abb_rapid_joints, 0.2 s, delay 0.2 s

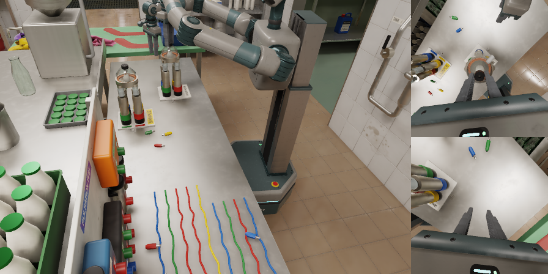R joints 105 45 -102 82 -79 90 -2, 683 -348 178, 0 0 -100, 62 -78 0, 41. L joints 108 -5 -79 69 103 -105 -135, 577 -142 321, 0 0 -100, -54 -84 0, 31. Torso joints 599. Base. Camera 531 1359 888, -9 -77 -64, -100 9 4
T_ROB_R: MoveAbsJ [105.1,44.7,-101.9,82.0,-79.5,90.2,-2.2], vmax, fine, tool0;
T_ROB_R: g_MoveTo 40.9;
T_ROB_L: MoveAbsJ [107.7,-5.0,-78.8,69.4,103.4,-104.7,-134.6], vmax, fine, tool0;
T_ROB_L: g_MoveTo 31.0;
Set_torso [598.9];
Set_base [0.0,0.0,0.0];

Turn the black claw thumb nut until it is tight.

T_ROB_L: MoveAbsJ [106.6,-5.3,-77.0,69.2,101.7,-106.1,-154.4], vmax, fine, tool0;
T_ROB_L: g_MoveTo 24.9;
